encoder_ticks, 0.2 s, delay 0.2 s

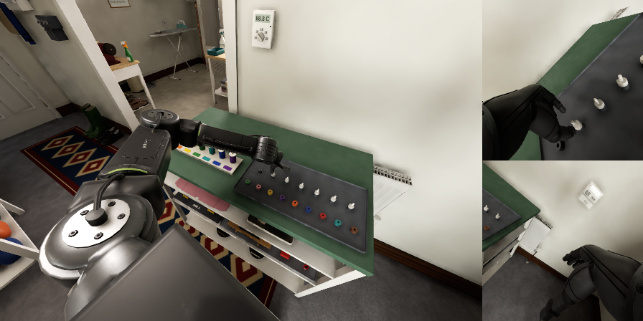R joints -64 76 92 125 87 -81 21, 375 -428 283, 0 0 -100, 100 0 0, 81, tips 13 -10 103, 18 89 104, 3 90 105, -11 90 102, -24 88 86. L joints 79 54 -97 112 38 -64 77, 544 207 64, 4 1 -100, -100 -7 -4, 16, tips 13 -19 105, 13 -59 105, 5 -37 62, -9 -34 56, -18 -34 49. Torso joints 738. Base. Head 38 46. Camera 116 49 559, 55 43 -72, 61 -79 0
1321,2909,3096,3469,3043,1121,2285,81,13,-10,103,18,89,104,3,90,105,-11,90,102,-24,88,86,2943,2667,948,3323,2482,1323,2920,16,13,-19,105,13,-59,105,5,-37,62,-9,-34,56,-18,-34,49,738,0,0,2048,2478,2569

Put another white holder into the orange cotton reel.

1321,2909,3096,3469,3043,1121,2285,81,13,-10,103,18,89,104,3,90,105,-11,90,102,-24,88,86,2905,2654,940,3299,2440,1347,2940,16,13,-19,105,13,-59,105,5,-37,62,-9,-34,56,-18,-34,49,738,0,0,2048,2477,2569
